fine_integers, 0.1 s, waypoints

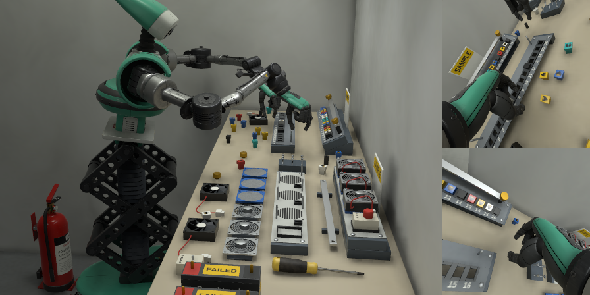R 601 -239 969, 2 1 -100, 91 -42 1, 19, tips 15 23 124, 16 71 126, 6 43 73, -10 41 63, -21 39 57. L 541 54 944, 2 1 -100, -68 73 0, 20, tips 15 -22 124, 15 -71 126, 6 -44 70, -10 -41 63, -21 -39 58. Base. Camera 157 -2104 1509, 8 95 -31, 100 -9 -1
60056,-23892,96892,26454,16906,334,1911,1505,2283,12387,1558,7104,12552,639,4284,7321,-1007,4103,6330,-2141,3898,5738,54147,5375,94420,-11391,29038,79,1994,1453,-2242,12415,1492,-7105,12573,641,-4366,7035,-976,-4105,6324,-2145,-3910,5814,0,0,0

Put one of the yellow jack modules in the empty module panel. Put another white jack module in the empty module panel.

62235,-35507,96471,27622,14871,273,1925,1519,2268,12389,1561,7123,12540,637,4305,7410,-1004,3998,6549,-2089,3906,5774,50552,3891,94369,-19765,24317,27,1930,1493,-2243,12361,1553,-6960,12525,642,-4344,7297,-973,-3995,6542,-2116,-3932,5833,-21,47,-7
